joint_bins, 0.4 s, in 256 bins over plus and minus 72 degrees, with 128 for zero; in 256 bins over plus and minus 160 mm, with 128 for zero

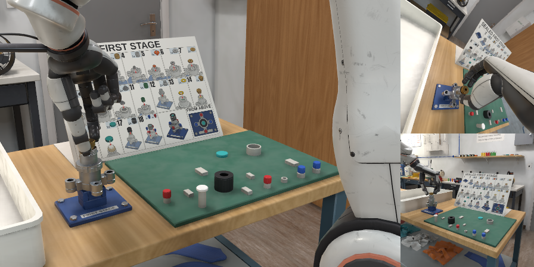R joints -17 5 109 -60 58 52, 624 53 143, -2 -14 -99, 88 -48 5, 34, tips 22 39 177, 34 94 178, 8 94 177, -14 59 90, -30 55 82. Torso joints 448. Base. Camera -97 340 406, 75 -57 -32, -61 -80 0

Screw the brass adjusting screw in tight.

141 119 137 174 90 66 63 128 128 128 128 128 128 128 128 128 128 127 129 128 128 129 128 128 128 128
